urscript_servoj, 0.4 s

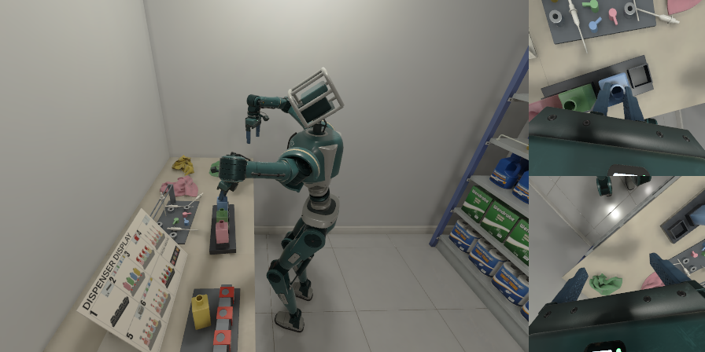R joints 113 34 -86 104 -67 101 -107, 401 -113 358, 0 0 -100, 0 100 0, 110. L joints -51 123 39 134 -111 58 79, 401 241 174, 38 0 -93, 0 -100 0, 23. Torso joints 441. Base. Camera -160 1105 883, 32 -80 -50, -92 -39 4
servoj([1.9639, 0.5985, -1.4982, 1.8160, -1.1774, 1.7681, -1.8690]) # right
rq_move(0) # right
servoj([-0.8930, 2.1420, 0.6819, 2.3416, -1.9318, 1.0085, 1.3727]) # left
rq_move(202) # left
set_torso([0.441])
set_base([0.000, 0.000, 0.0000])

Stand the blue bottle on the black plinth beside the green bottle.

servoj([-0.8948, 2.1318, 0.6777, 2.3447, -1.9377, 1.0015, 1.3700]) # left
rq_move(220) # left
